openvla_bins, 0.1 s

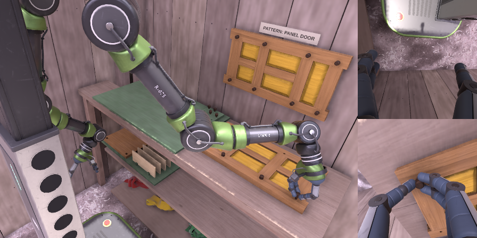R 417 261 873, -6 83 56, -52 -50 69, 3, tips 0 -10 144, 12 9 145, -12 11 145. L -489 281 1281, -17 89 43, -67 22 -71, 126, tips 0 75 145, 12 -74 147, -12 -74 147. Base. Camera 1574, 5 -84 -54

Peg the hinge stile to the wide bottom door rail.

128 129 129 128 128 128 0 128 128 128 128 128 128 128 128 128 128 128 128 128 128 128 255 128 128 128 128 128 128 128 128 128 128 128 128
